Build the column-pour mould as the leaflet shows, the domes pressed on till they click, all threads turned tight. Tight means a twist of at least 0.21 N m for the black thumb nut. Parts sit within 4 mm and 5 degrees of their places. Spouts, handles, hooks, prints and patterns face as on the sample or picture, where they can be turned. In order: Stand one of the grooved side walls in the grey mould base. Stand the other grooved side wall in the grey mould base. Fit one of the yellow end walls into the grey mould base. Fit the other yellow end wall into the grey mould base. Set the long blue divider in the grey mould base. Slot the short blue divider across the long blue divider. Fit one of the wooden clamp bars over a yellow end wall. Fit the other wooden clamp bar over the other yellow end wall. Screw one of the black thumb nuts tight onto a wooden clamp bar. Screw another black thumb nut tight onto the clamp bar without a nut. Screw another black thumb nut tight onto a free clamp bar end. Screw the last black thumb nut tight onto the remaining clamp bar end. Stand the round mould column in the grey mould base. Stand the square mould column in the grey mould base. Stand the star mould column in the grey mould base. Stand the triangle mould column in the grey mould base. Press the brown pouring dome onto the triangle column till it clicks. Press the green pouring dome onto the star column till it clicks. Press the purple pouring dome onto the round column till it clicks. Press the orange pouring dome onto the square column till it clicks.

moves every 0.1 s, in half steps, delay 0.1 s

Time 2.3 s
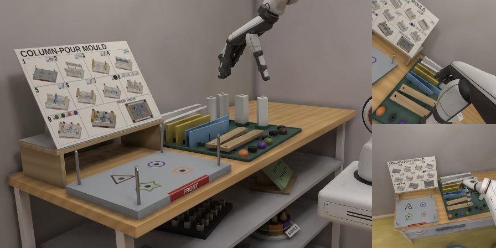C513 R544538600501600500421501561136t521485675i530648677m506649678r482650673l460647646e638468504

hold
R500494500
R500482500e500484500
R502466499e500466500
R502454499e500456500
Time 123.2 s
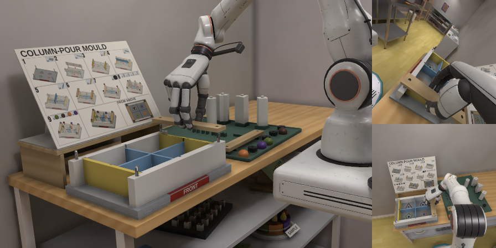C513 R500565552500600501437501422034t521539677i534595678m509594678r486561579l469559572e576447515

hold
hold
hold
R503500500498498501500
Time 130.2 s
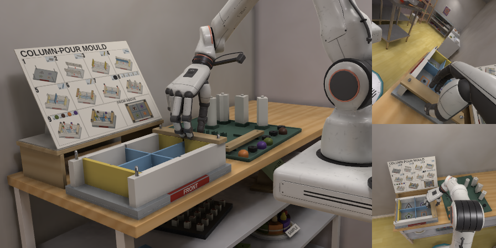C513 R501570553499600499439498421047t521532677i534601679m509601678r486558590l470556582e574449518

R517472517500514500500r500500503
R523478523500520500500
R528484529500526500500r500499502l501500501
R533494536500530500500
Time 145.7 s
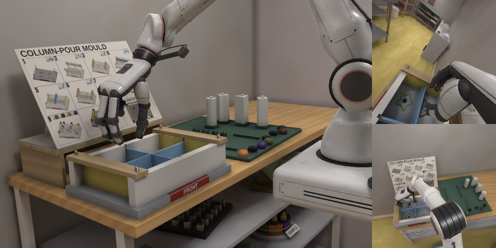C513 R462563516500600498423498436047t522532677i534600679m509600678r486557594l469555584e567448506

R582502577502522499500
R582502577502522499500
R580502578500522497500
R581502580502522496500
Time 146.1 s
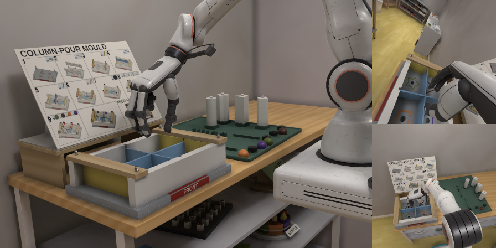C513 R480563532499600497413498450047t522532677i534600679m509600678r486557594l469555584e578445505

R582504577502522496500
R582506577503522498500
R581508580503522498500
R580510578500522497500
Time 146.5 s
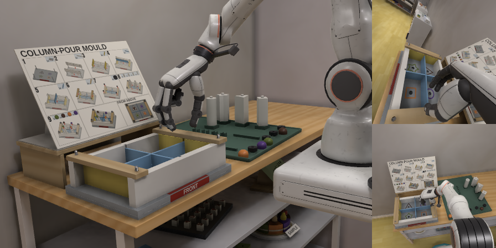C513 R497564549498600498406498465047t522532677i534600679m509600678r486557594l469555584e585443504

R580512578500522497500
R581516580502524496500
R580518578502522496500
R579518576502522496500
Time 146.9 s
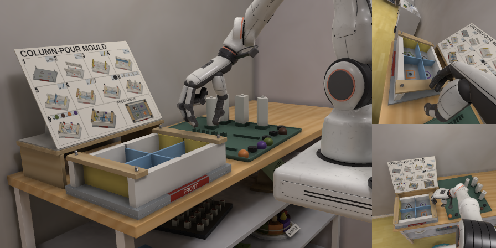C513 R513567565498600498402498482047t522532677i534600679m509600678r486557594l469555584e588443505

R580520578503522498500
R580522578503522498500
R579524576502522496500
R579524576502522496500
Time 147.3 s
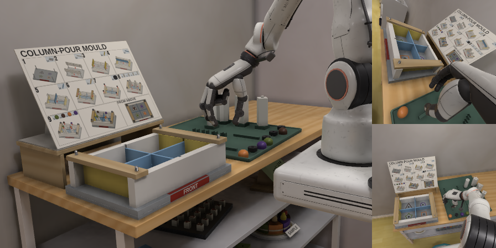C513 R530572582498600498400498498047t522532677i534600679m509600678r486557594l469555584e590444511

R580524578502522496500
R577524578503522498500
R578526579503522498500
R578526575500522497500
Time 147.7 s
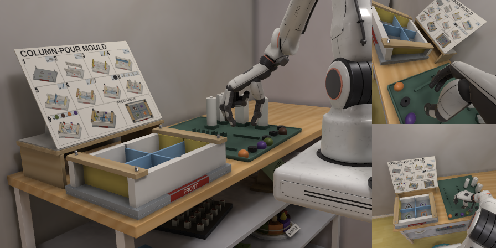C513 R547577598498600499401499515047t522532677i534600679m509600678r486557594l469555584e592447521

R579526576502524496500
R579524576503524498500
R574524573503520498500
R570522568503520498500
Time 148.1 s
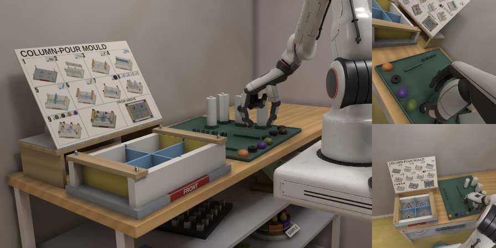C513 R564583614499600499405499531047t522532677i534600679m509600678r486557594l469555584e596451531

R558518557502518499500
R547514545502514499500
R534512535503510498500
R525506524503506498500
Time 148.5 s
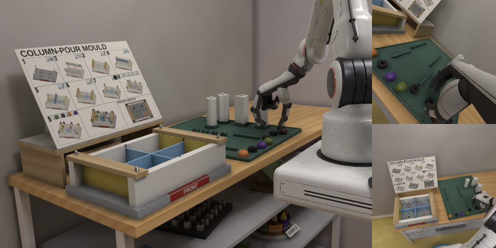C513 R574586625499600499409499541047t522532677i534600679m509600678r486557594l469555584e600455538

R513502511
R505500504
hold
hold
hold
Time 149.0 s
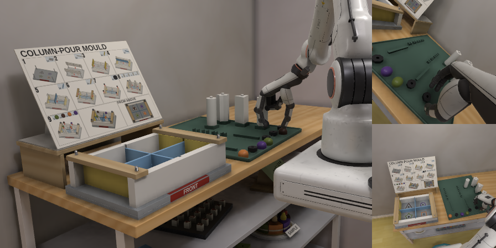C513 R576587627500600500409500542047t522532677i534600679m509600678r486557594l469555584e601456539

hold
R498498497
R497498495500502500500
hold
R499498498500500500500
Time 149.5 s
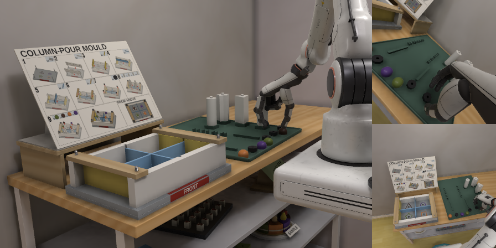C513 R576587626500600500410500543047t522532677i534600679m509600678r486557594l469555584e600455539

hold
hold
R499504498500504500500t500503500i500496500m500497500
R499512498500510500500i499497499m500498499
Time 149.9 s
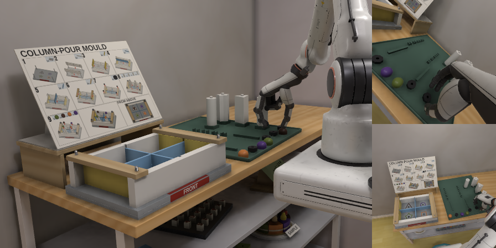C513 R576587627500600500410500544046t522533677i534599679m509600678r486557594l469555584e600455539

R499518498500512500500t500509499i499494499m499496499r500500497l501500498
R499520498500510500500t500503500i500498500m500497500r500500499l501500500
R498522497t500505499i500496500m500497500r500500499l501500499
R499520498502502499500t500498500i500501500m500499500r500500501l500500501
